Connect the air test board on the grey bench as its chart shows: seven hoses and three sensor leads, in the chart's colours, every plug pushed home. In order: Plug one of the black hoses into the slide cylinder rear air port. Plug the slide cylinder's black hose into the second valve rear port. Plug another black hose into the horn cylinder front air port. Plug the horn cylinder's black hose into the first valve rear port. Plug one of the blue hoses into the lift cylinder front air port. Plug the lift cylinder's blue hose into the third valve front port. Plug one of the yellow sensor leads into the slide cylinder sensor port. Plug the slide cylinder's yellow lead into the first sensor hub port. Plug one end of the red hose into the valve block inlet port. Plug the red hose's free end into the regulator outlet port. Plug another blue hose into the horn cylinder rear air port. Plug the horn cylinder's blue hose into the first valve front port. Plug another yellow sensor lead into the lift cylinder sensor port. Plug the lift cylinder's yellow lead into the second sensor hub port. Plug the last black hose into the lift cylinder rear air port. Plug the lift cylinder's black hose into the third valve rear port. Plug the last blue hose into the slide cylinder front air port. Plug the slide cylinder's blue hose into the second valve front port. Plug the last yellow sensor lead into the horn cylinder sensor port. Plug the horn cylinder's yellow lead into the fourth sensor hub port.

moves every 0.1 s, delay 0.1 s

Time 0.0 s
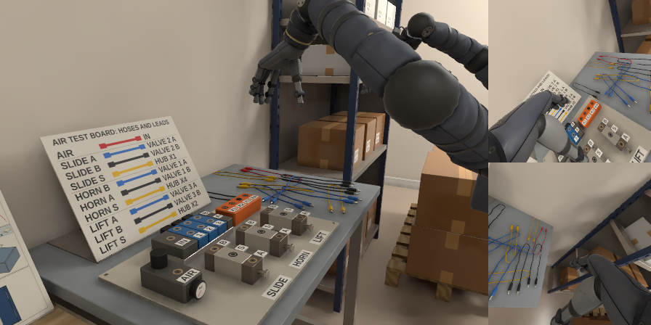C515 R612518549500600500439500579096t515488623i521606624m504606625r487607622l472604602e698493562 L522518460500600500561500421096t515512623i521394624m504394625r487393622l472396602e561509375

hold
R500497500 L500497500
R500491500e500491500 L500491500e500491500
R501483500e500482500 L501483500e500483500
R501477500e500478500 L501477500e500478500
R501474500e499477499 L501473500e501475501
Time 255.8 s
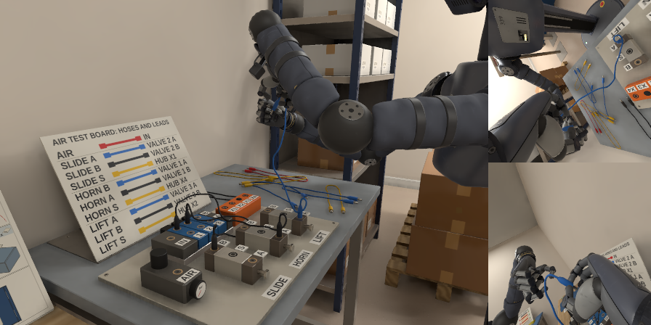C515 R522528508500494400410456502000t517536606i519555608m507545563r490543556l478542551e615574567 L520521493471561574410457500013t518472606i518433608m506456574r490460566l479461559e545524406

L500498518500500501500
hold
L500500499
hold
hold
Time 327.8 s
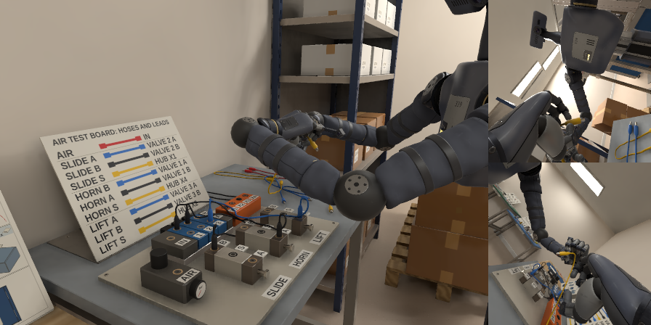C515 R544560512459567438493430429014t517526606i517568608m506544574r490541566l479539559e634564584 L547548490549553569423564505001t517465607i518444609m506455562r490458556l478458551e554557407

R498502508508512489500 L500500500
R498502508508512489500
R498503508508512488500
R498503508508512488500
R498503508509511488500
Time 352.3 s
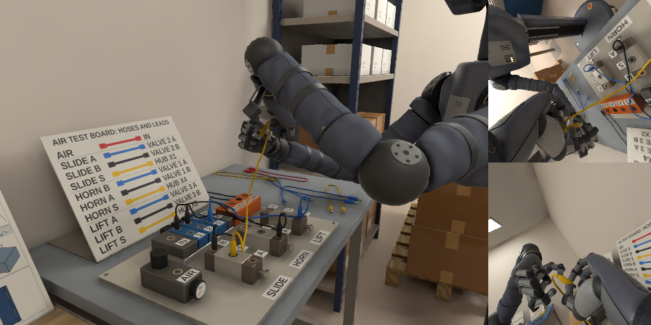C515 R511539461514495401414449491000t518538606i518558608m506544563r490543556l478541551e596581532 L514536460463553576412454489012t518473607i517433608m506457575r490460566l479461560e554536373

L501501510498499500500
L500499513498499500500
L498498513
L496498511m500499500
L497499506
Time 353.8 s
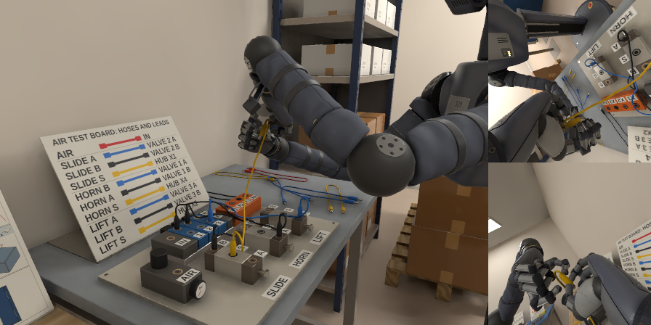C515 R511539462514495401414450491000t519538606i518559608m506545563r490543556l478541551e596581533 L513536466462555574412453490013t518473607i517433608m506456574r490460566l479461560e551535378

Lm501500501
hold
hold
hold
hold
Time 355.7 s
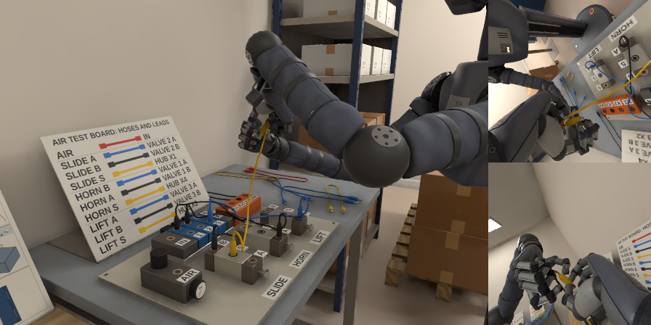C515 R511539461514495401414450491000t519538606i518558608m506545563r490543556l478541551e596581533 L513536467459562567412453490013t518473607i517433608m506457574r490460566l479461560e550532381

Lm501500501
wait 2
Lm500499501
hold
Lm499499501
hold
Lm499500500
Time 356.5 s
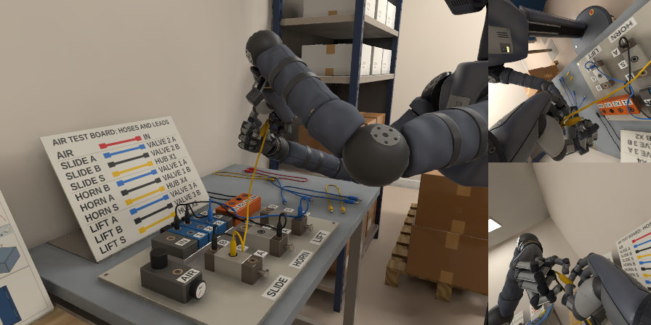C515 R511539461514495401414450491000t519538606i518558608m506545563r490543556l478541551e596581533 L513536466459562567412453490013t518473607i517433608m507456575r490460566l479461560e550532381

Lt500496500i501505500
Lt500495500i501506500
hold
Li501506500
Lt500503500i501506500
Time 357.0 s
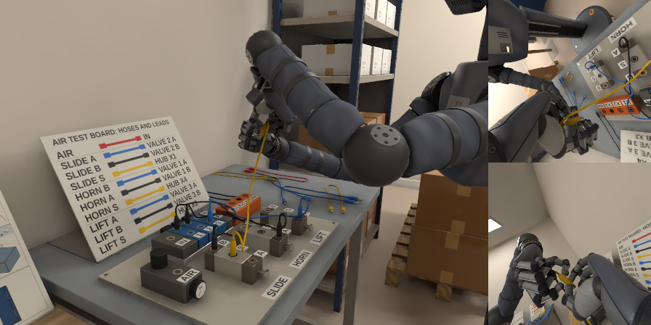C515 R511539461514495401414450491000t519538606i518558608m506545563r490543556l478541551e596581533 L513536466459562567412453490006t518469607i518439608m506456575r490460566l479461560e550532381

Li501506499
Li500506499
Lt500500499i500501499
Lt500493498i500505497m500500498r500500499l500500499
Lt501486494i502512492m501500497r500500497l501500497
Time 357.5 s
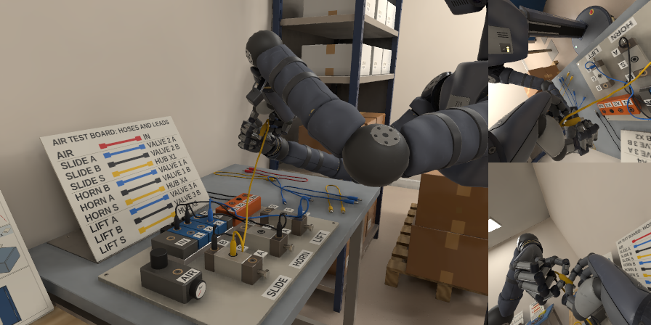C515 R511539461514495401414450491000t519538606i518559608m506545563r490543556l478541551e596581533 L513536466459562567412453490006t518471606i519444608m506456574r490460566l479461560e550532381

Lt502480490i504518488
Lt502479488i504519486m500500497r500500497
Rt501516490i503484490 L500499500t502480489i503520486m500500497r500500497l501500497
Rt501506497i501494497 Lm500500497
Rt500499500i500501500 Li505521485m500500497r500500497
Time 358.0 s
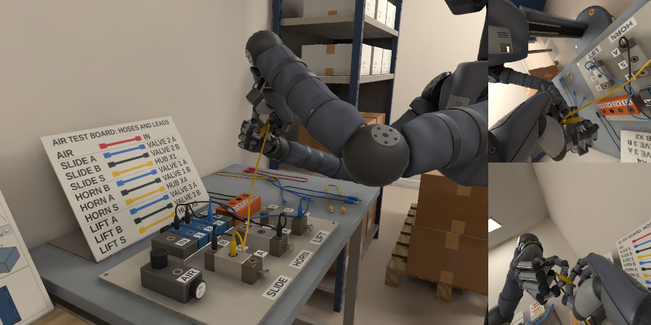C515 R511539461514495401414449491000t518538606i519559608m506545563r490543556l478541551e596581533 L513536466459562567412453490001t517466606i519445608m506455572r490460562l479461556e550532381

Rt500498500i499502500 Lt503480488m500500497r500499497l500500498
Rt500496501i499503500
Rt500495500i499504499
Rt499491501i499505499m500499505r500498504l500499502 Li505522485m500500497r500499498l500499498
Rt500494500i500503499m500500506l500498505
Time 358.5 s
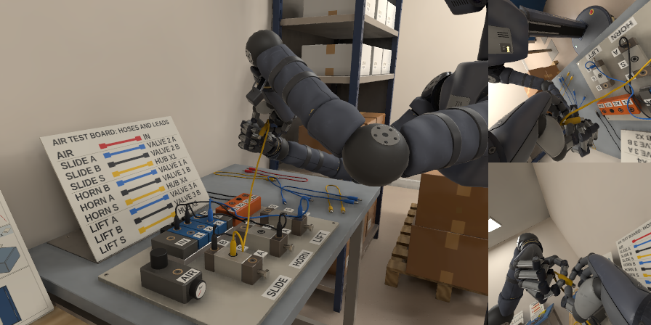C515 R511539461514495401414449491005t518534607i518563608m506544563r490543556l478541551e596581533 L513536466459562567412453490001t518465606i519445608m506455570r490459559l479461553e550532381

Ri500501500m500501507r500498507l500499504
Rt500500499m500500506r500500504 Lt502479487i505522483m500500497r500499499l500499499
R500500502t499497499i499502500m500499505r500500504l500500502
R500501511i500502500r500500502
R499502521i500502500r500500502 Lm500500497r499499499l500499500
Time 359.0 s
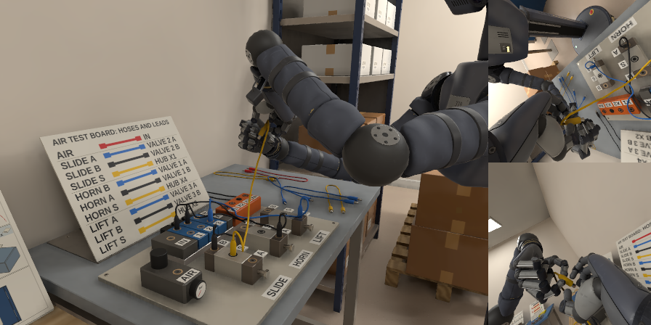C515 R511539462514495401414449491012t518528606i517566608m506543573r490541563l478540556e596581533 L513536466459562567412453490001t518466606i519445609m506454566r490458557l478459551e550532381

R502504525r500500502l501500502
R505505522
R504503513r500499501e505500509
Rm500500501l500499501e501498505 Lm500501499
hold
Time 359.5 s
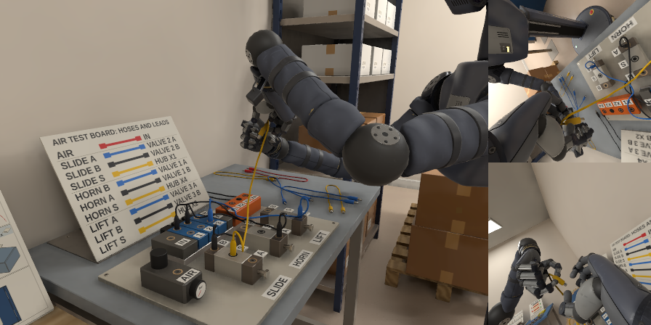C515 R512541472514495401414450491014t517526606i517568608m506543574r490540566l479540559e599581538 L513536467459562567412453490001t518466606i519445609m506454564r489457556l478458551e550532381

hold
R500500500
hold
R500501506504500501500 L499501501501497499500
R499504516512500502500 L497504501503492499500
R498505524517501502500 L494507502504487499500
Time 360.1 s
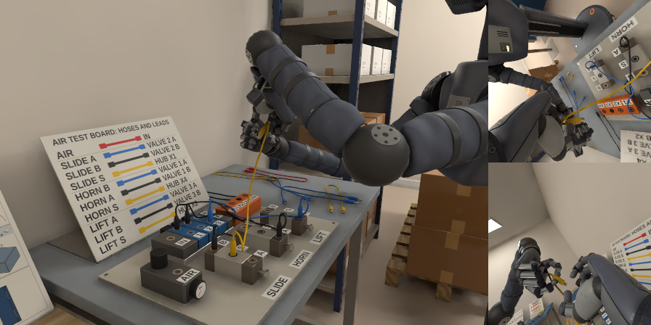C515 R512542473514497401414449490014t517526606i517568608m506543575r490540566l478539559e599580540 L512536467459562567412454488001t517466606i519445609m506454563r489457556l478458551e550532381

R498506526518501502500 L493508503505484498500
R498505525519500502500 L493508504506483498500
R498505524519500502500 L492508503506482498500
R498505524518501502500 L491508503506482498500
R499506524519501502500 L492509503506482498500
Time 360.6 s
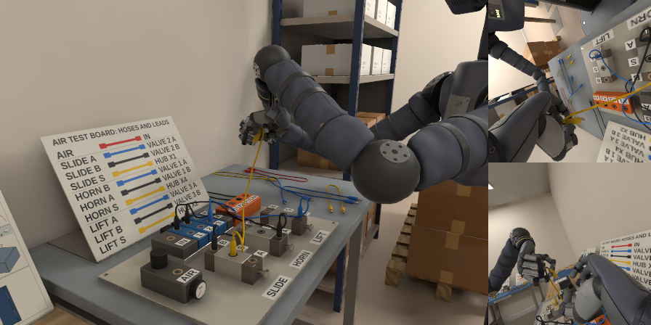C515 R511546487512531406416452473014t517526606i517568608m506543575r490540566l478539559e597570556 L508540468442558557419459459001t517466606i519445609m506454563r489457556l478458551e553538376

R499506524519501502500 L492509503507482498500
R498506524518501502500 L492508504507482499500e505507493
R498505523518501502500e498477519 L492508504506483499500
R498506523519500502500 L492508504506483498500
R498506524519500502500 L492508504506482498500
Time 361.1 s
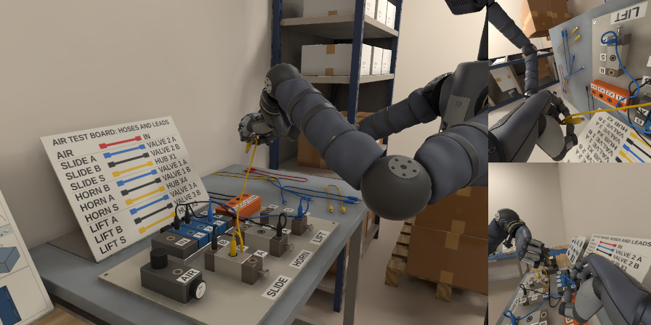C515 R510550500509562422417461460014t517526606i517568608m506543575r490540566l478539559e597558567 L502545469427554541437469429001t517466606i519445609m506454563r489457556l478458551e555542373

R498506523519501502500 L491509504506482498500
R499506523519501502500 L491509504506482498500
R499507522518501502500 L491508504506482498500
R498507522518501502500 L491507504506482498500
R498507522519501502500 L491508504506482498500
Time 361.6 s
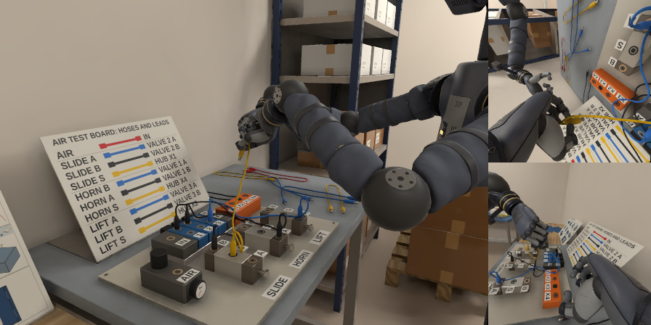C515 R509555514505586449417475450014t517526606i517568608m506543575r490540566l478539559e597548574 L497550471419554520464480409001t517466606i519445609m506454563r489457556l478458551e556547375

R498507523519501502500 L491508504506482499500
R499508524518502502500 L491508504506482499500
R499508524517504502500 L491508504506483498500
R498508526516507502500 L490508504506482498500
R498509526513511501500 L490509504505482498500
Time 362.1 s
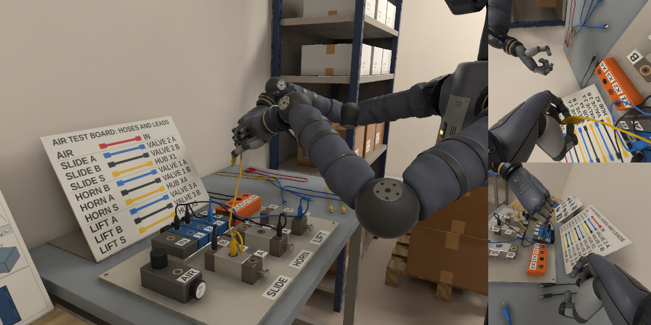C515 R508560529501598481416490447014t517526606i517568608m506543575r490540566l478539559e597542577 L491554472418557498497493400001t517466606i519445609m506454563r489457556l478458551e556554382

R499509524509515502500 L490509505505482498500
R499507522505517502500 L491515504505483499500
R499507519501518502500e511500508 L493526503505486499500
R499506516499518502500e510500507 L495533502503491499500
R499505515498518503500 L497535501501495500500
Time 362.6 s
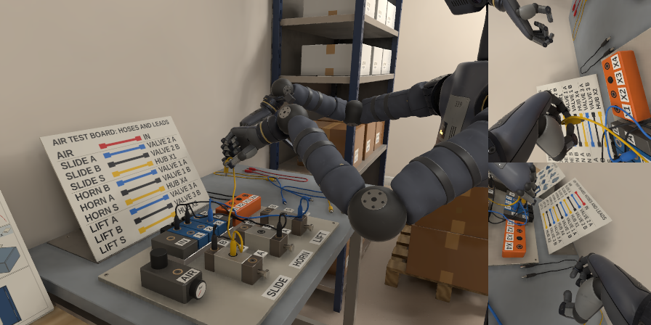C515 R507565542495600496404494472014t517526606i517568608m506543575r490540566l478539559e603540582 L486563474424561479529502404001t517466606i519445609m506454563r489457556l478458551e558561393

R499505515498518503500 L499534500
R500505515497518502500 L501532500
R500505515497518502500 L501523500
R499505515498518503500
R499505515498518503500 L500501500
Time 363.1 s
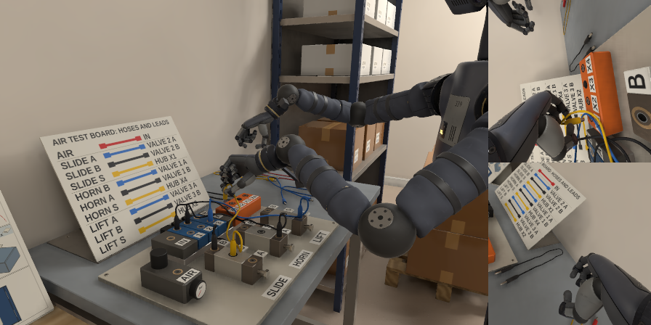C515 R506568551489599494401489507014t517526606i517568608m506543575r490540566l478539559e607542584 L486580474425561476533503406001t517466606i519445609m506454563r489457556l478458551e563569393

R500505515497518502500
R500505515497518502500
R499505514498518502500
R499505514498518502500
R499506515498518503500
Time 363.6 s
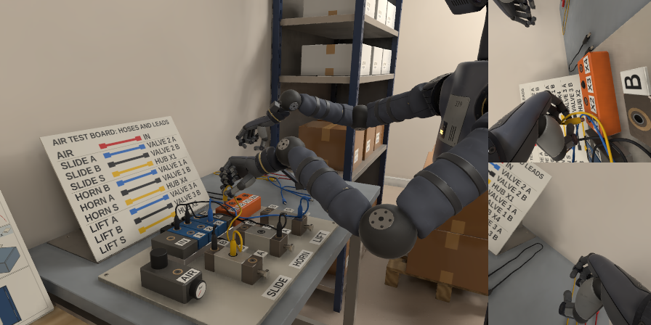C515 R506570559482598494410486541014t517526606i517568608m506543575r490540566l478539559e609545584 L486580474425561476533503406001t517466606i519445609m506454563r489457556l478458551e563569393

R499506515498518503500
R500505514498518502500e497502497
R500505514498518502500
R499505514498518503500
R499506514497518502500
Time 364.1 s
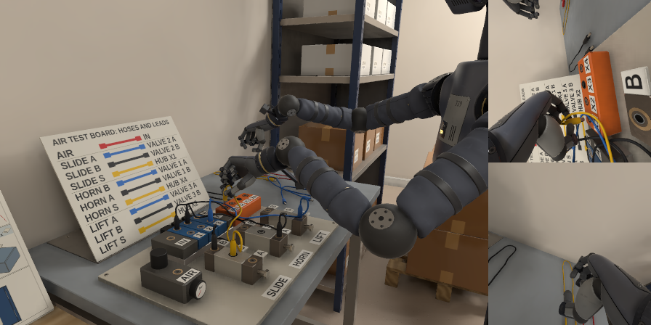C515 R505573568475597497430485570014t517526606i517568608m506543575r490540566l478539559e608548582 L486580474425561476533503406001t517466606i519445609m506454563r489457556l478458551e563569393

R499505515497518502500
R499505515498518502500
R499505514498518502500
R499505514498518503500
R499505515498518503500
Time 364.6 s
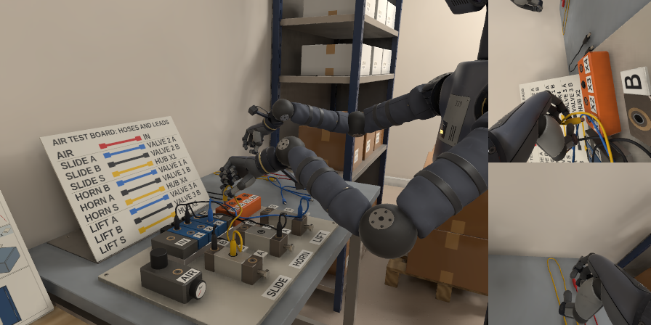C515 R504576576471596501459487590014t517526606i517568608m506543575r490540566l478539559e604550579 L486580474425561476533503406001t517466606i519445609m506454563r489457556l478458551e563569393

R499505514498518502500e490499493
R499504514498518502500
R499504514498518502500
R499505514497518502500
R499505514497518503500
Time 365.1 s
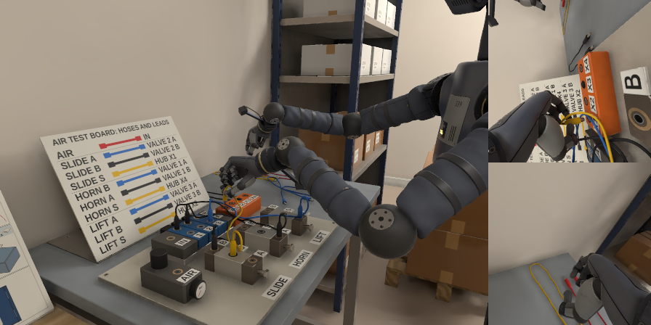C515 R504579585468594508493490599014t517526606i517568608m506543575r490540566l478539559e599551574 L486580474425561476533503406001t517466606i519445609m506454563r489457556l478458551e563569393

R499505515498518503500
R499505515498518502500
R499505514497518502500
R499507514498519502500
R499512514498519502500
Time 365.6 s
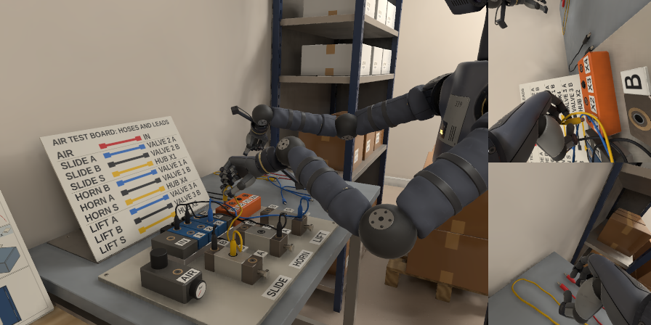C515 R503582593467593514528496596014t517526606i517568608m506543575r490540566l478539559e592551567 L486580474425561476533503406001t517466606i519445609m506454563r489457556l478458551e563569393

R499521512498515502500
R499532509499511502500
R500530505500506501500
R500515501500502501500
hold
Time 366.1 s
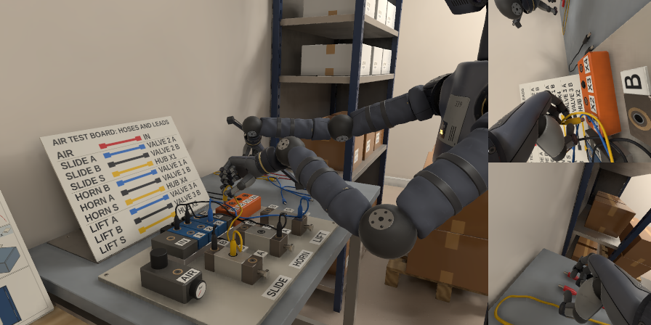C515 R503595599468593519551500586014t517526606i517568608m506543575r490540566l478539559e585551559 L486580474425561476533503406001t517466606i519445609m506454563r489457556l478458551e563569393

R500499500500500500500
hold
hold
hold
R501506499 L500504498503500499500
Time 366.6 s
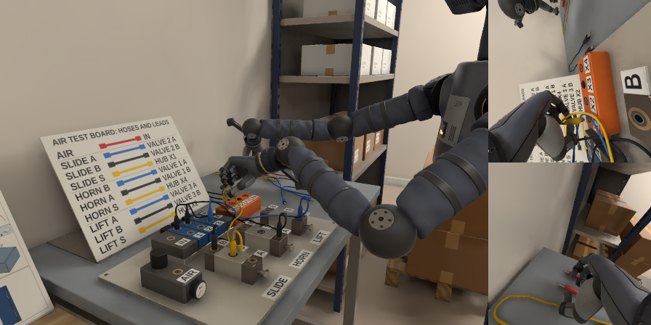C515 R503595599468593519551500586014t517526606i517568608m506543575r490540566l478539559e585551559 L486580474425561476533503406001t517466606i519445609m506454563r489457556l478458551e563569393

R501513499 L499507496505500497500
R500516499 L501505499
R499514499 L504502504
R499512498 L507501507
R498508496 L507500506
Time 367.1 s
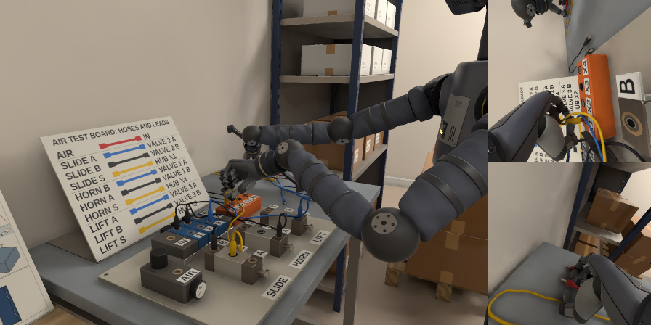C515 R502602599468593519551500586014t517526606i517568608m506543575r490540566l478539559e585552557 L487583474426564479533506406001t517466606i519445609m506454563r489457556l478458551e564570393

R498504496 L502499502
Rt500500501 L496498497
L493498495
L493498495
L496499497
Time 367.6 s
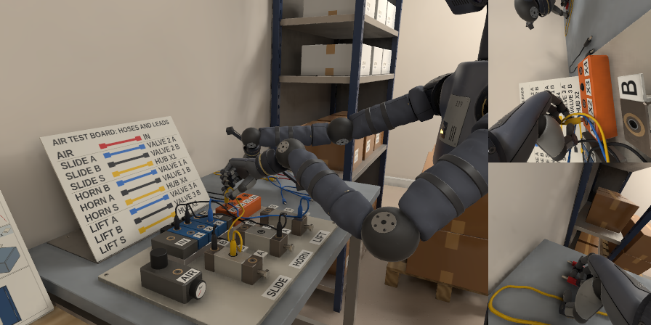C515 R502603597468593520552500586014t517527606i517568608m506543574r490540566l478539559e584553555 L486582474426564479533506406001t517466606i519445609m506454563r489457556l478458551e564570393

hold
Rm499501500
hold
hold
Rm500500501
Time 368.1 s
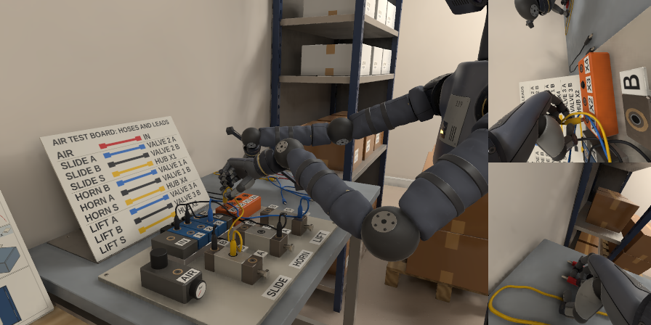C515 R502603597468593519552500586014t517527606i517568608m506544574r490540566l478539559e584553555 L486582473426564479533506406001t517466606i519445609m506454563r489457556l478458551e564570393

Ri499499499
L499501499
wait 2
Rt500499500
Ri500499500
L500500501501500499500
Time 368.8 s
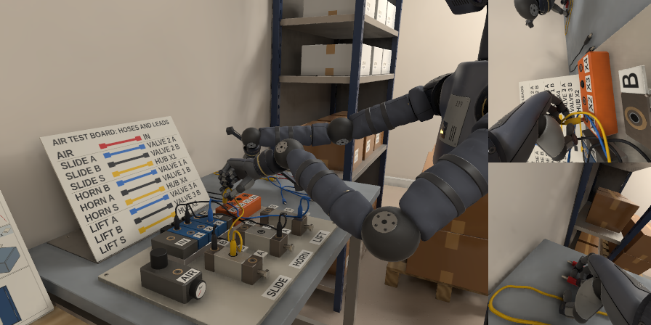C515 R502603597468593519551500586014t517527606i517568607m506544574r490540566l478539559e584553555 L485582473426564478533506406001t517466606i519445609m506454563r489457556l478458551e564570392

Rm501500501 L499500501501500498500
Rt500499501 L499501501501500498500
Rm501500502 L499502500502500497500
Rm500500502 L499504500
L499506500
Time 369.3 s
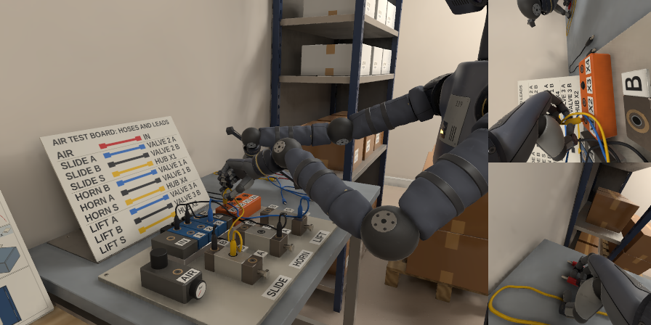C515 R502603597468593519551500586014t517526607i517568607m507543574r490540566l478539559e584553555 L485583474429568480533507406001t517466606i519445609m506454563r489457556l478458551e563569393

L499506500
R500502500 L500504500
Rm499500501
Rt500499500 L499503500
Ri500499500m499500500
